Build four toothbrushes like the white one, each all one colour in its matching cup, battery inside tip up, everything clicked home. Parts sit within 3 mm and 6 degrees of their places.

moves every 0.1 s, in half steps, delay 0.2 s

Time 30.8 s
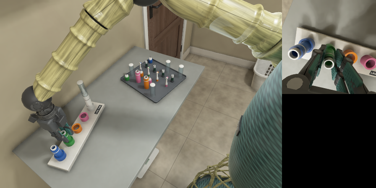C547 R408657345500600500530500595024e501529378

hold
R500502500502500499517
hold
hold
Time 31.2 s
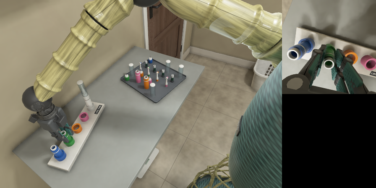C547 R408657345500600500530500595024e501530379

hold
hold
hold
hold
R502486499
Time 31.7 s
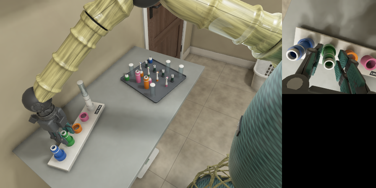C547 R408657345500600500530500595041e501530379

R502468499
R503444501
R508428505500498500500
R524428523500492500500e534450533
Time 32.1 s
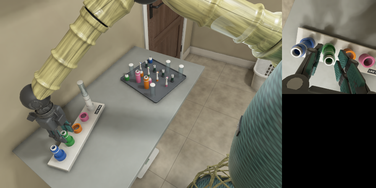C547 R408652345500600500530500595041e502528379

R545442543500486500500e544448553
R564462562499482498500
R574478570499478498500
R577492572499478498500
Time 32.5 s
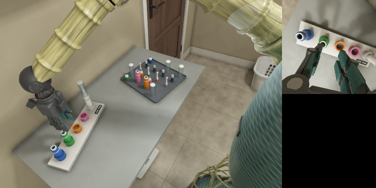C547 R415639352499600501523499597041e509517384

R577500572499478498500e555470574
R577504575500476500500e555478574
R577508575500476500500e556482571
R577506572501476497500e556484569
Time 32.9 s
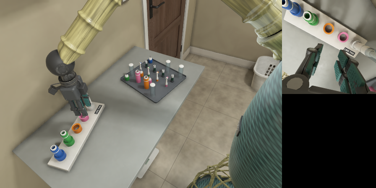C547 R431637367500600500507500600041e521508399

R576504570501476497500e558486568
R577506572500478500500e562488565
R578506574500478500500e566490565
R578504574501476497500e568494564
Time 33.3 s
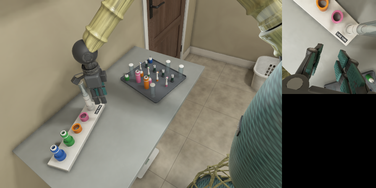C547 R448638383500600500488500599041e534504414

R576506573501476497500e568498561
R576506573500478500500e573498561
R577506572500478500500e575500560
R577504572502476499500e578504558
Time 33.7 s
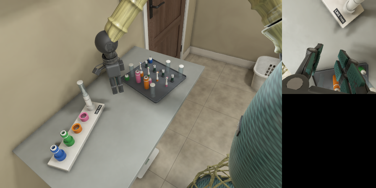C547 R466640402499600500469500595041e553502432

R577506572502476499500e580508557
R577506572501478497500e583510554
R576508573501478497500e583512550
R570514567500478500500e575518545
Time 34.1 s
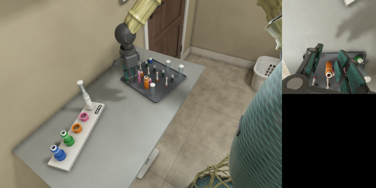C547 R481641416499600500455500589041e566503441

R561520556500480500500e564518538
R541524540502488499500e536516525
R522524520502494499500
R508514505
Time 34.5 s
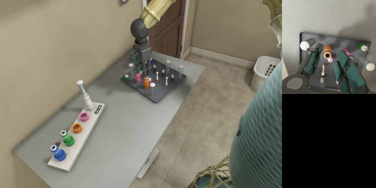C547 R496644429499600500442500582041e583507452

hold
R500498500
hold
R499504498
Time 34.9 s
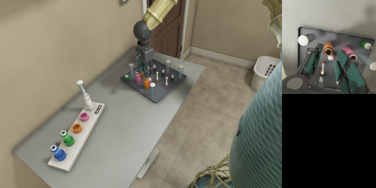C547 R497647431499600500441500581041e585508453

R500518496
R501534494
R500552496
R499558498e465528505
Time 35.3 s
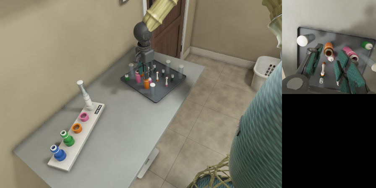C547 R497649431500600500441500581041e584509453

R500542500e478524506
R500520500500500500500
hold
hold
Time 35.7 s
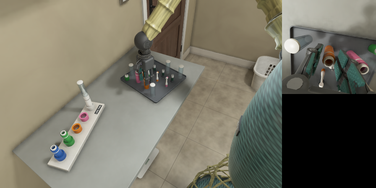C547 R497660431500600500441500581041e578514454

R499500498500500500460
hold
hold
hold
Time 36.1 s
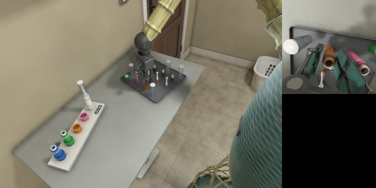C547 R497660430500600500441500581025e577514454

hold
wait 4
R501498497
hold
hold
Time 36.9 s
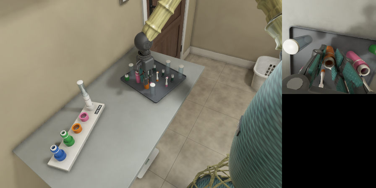C547 R497660430500600500441500581024e577514454

hold
R499486498
R495470496
R481458484500506500500
R464454468500512500500
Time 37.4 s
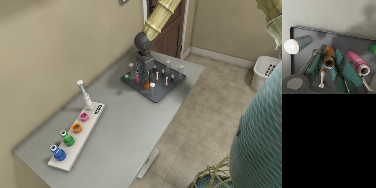C547 R497658430500600500441500581024e578512454

R442462451502518499500e454480467
R424472439500524500500
R420482434500526500500
R417484434500526500500
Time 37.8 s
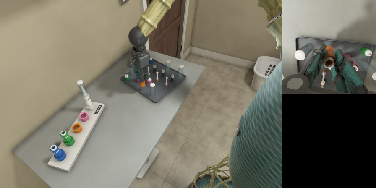C547 R488649422500600501450500586024e569508447

R419484433500526500500e425496447
R421486433498526501500e432500450
R420486435499526503500e434498447
R417484434501526502500e434500442
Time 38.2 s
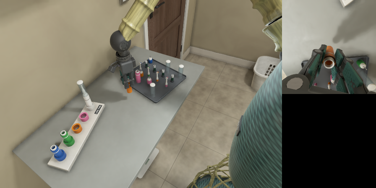C547 R472647410501600501465500594024e556506437

R418484433500526500500
R418484433500526500500
R420484435499526503500
R420486435499526503500e443510441
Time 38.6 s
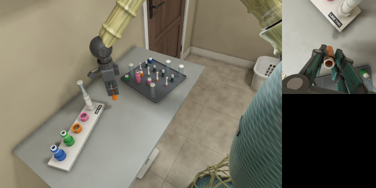C547 R455644395501600500485500599024e541507425

R420486435500526500500e443516441
R418486436500526500500e444516436
R419486433501526502500e446518435
R420488435501526502500
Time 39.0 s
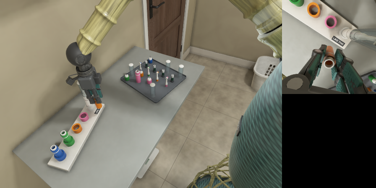C547 R437640381501600500504500600024e528509411

R424494439501524502500
R433504445499520503500
R454512463499514503500
R476518480498508501500
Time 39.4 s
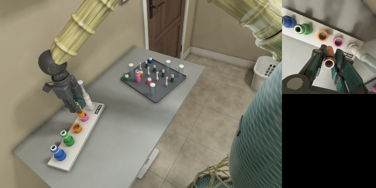C547 R420638367501600500523499597024e516514397

R491512494500504500500
R497504499
hold
hold
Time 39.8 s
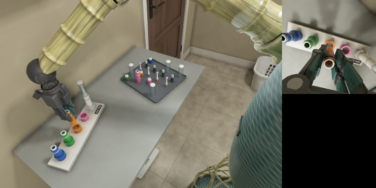C547 R413641361501600500530500595024e511518391

R501512502
R499528503
R500540500
R500542500e490526506
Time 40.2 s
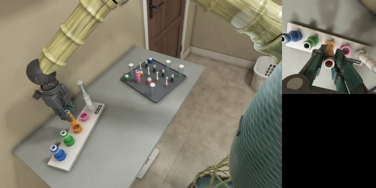C547 R413642361500600500531500595024e510519390

R500532500
R500524500
R502524499
R502528499
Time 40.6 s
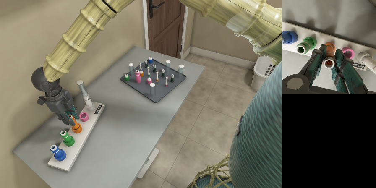C547 R413651361501600500531500595024e508524391

R500524500
R500516500
hold
hold
